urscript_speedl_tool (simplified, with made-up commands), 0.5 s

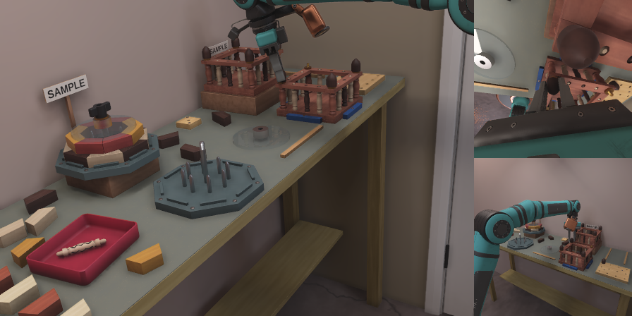R 77 355 1293, 24 97 -2, 11 -1 99, 23. Camera 1324, -4 41 91, 100 9 0

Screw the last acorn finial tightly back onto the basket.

speedl(in_tool([0.000, 0.000, -0.003, 0.00, 0.00, 0.00]), a=5)
rq_move(168)
